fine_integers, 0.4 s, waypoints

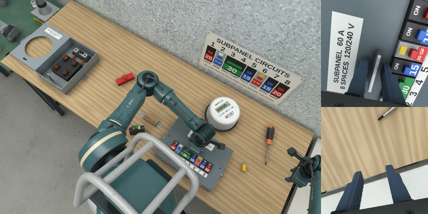R 577 -300 958, 1 0 -100, 99 15 1, 36. L 373 44 910, -1 0 -100, -96 -27 1, 22. Base. Camera 52 -62 1977, 28 31 -91, 76 -65 1
57732,-30007,95846,20445,23832,119,3635,37252,4390,90979,25023,-18973,-114,2156,0,0,0

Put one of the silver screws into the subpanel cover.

57743,-29990,95833,20507,23864,93,3635,37036,5930,93809,24068,-20182,-109,2156,16,23,4
